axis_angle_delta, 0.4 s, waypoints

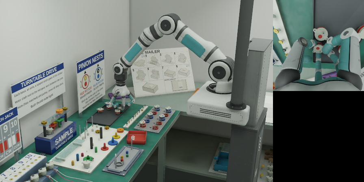R 650 -8 28, 0 0 -100, 73 -68 0, 28, tips 0 -21 147, 26 -8 109, 14 18 147, -13 18 147, -26 -8 109. Camera -348 1736 885, 43 -83 -35, -89 -46 0

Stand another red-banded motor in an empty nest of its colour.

position: -0.4 -0.1 3.5; rotation: -0.02 0.03 1.00 2.0; gripper: 1.3; thumb: 0.0 0.6 -0.3; index: 0.0 0.0 0.0; middle: -0.3 -0.6 -0.3; ring: 0.3 -0.5 -0.2; little: 0.0 0.0 0.0
